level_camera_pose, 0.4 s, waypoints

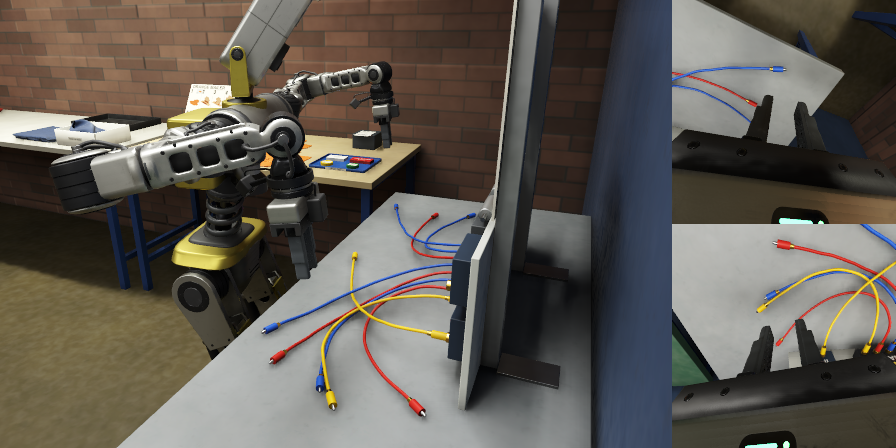R -51 363 735, 13 99 -3, 24 -1 97, 29. L 153 361 1571, 14 99 -3, 24 0 97, 28. Base. Camera 569, -1 37 93, 100 1 0
R487591434513599497524499597029 L538590643514599497524500597028 B500500500

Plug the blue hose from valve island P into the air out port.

B500500551
